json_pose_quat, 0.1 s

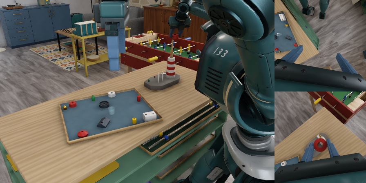R 172 -673 304, 14 -52 -84, -96 -29 2, 41. L 383 163 452, 0 0 -100, 0 100 0, 110. Base. Camera 308 679 622, 6 -89 -45, -100 -6 -1
{"right": {"position": [0.172, -0.673, 0.304], "rotation": [0.176, 0.771, -0.571, 0.222], "gripper": 0.041}, "left": {"position": [0.383, 0.163, 0.452], "rotation": [0.000, 0.000, 1.000, 0.000], "gripper": 0.110}, "base": [0.000, 0.000, 0.000]}

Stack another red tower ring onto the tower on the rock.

{"right": {"position": [0.178, -0.695, 0.304], "gripper": 0.031}}
